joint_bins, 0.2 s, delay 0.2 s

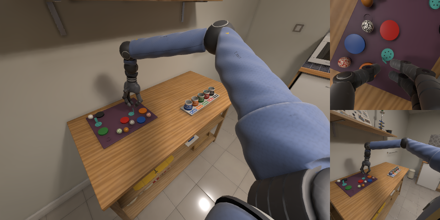R joints 104 29 -109 88 -72 15 107, 869 -125 87, 2 11 -99, 74 67 9, 19, tips 0 -22 176, 15 20 178, -15 20 178. Torso joints 622. Base. Head -24 40. Camera 135 -40 627, 70 -31 -64, -41 -91 0

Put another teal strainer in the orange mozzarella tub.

125 128 128 128 130 125 128 16 128 129 128 128 128 128 128 128 128 128 128 128 128 128 128
